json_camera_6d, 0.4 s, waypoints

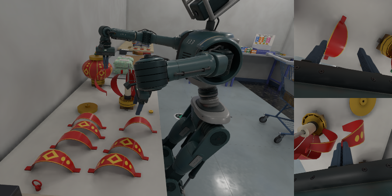R -261 -200 1102, -7 91 41, -99 -1 -17, 2. L -53 46 883, -28 79 54, -20 -60 77, 76. Base. Camera 1319, 8 -91 -41
{"right": {"position": [-0.261, -0.200, 1.102], "rotation": [0.150, 0.421, -0.895, -0.986, -0.005, -0.167], "gripper": 0.002}, "left": {"position": [-0.053, 0.046, 0.883], "rotation": [-0.938, -0.111, -0.330, -0.200, -0.604, 0.771], "gripper": 0.076}, "base": [0.000, 0.000, 0.000]}

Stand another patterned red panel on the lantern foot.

{"right": {"position": [-0.243, -0.222, 1.169], "rotation": [-0.321, 0.370, -0.872, -0.944, -0.198, 0.264], "gripper": 0.000}, "left": {"position": [-0.027, 0.067, 0.897], "rotation": [-0.943, -0.303, -0.136, 0.006, -0.424, 0.906], "gripper": 0.076}, "base": [0.000, 0.000, 0.000]}
